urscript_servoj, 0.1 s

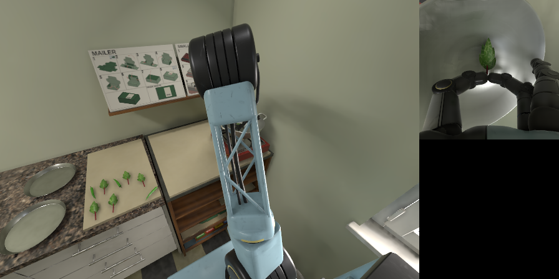R joints -5 24 -37 103 -10 43 62, 643 -374 191, 5 -43 -90, 11 -90 43, 0, tips 0 -14 158, 30 95 176, 0 7 161, -30 95 176. Torso joints 471. Camera 17 165 724, 70 -35 -63, -45 -89 0
servoj([-0.0876, 0.4193, -0.6503, 1.7902, -0.1687, 0.7576, 1.0736])
rq_move(255)
set_thumb([0.000, -0.014, 0.158])
set_index([0.030, 0.095, 0.176])
set_middle([0.000, 0.007, 0.161])
set_ring([-0.030, 0.095, 0.176])
set_torso([0.471])

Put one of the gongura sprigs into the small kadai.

servoj([-0.0878, 0.4171, -0.6500, 1.7916, -0.1683, 0.7568, 1.0721])
rq_move(249)
set_thumb([0.000, -0.017, 0.158])
set_index([0.030, 0.104, 0.171])
set_middle([0.000, 0.011, 0.161])
set_ring([-0.030, 0.104, 0.171])
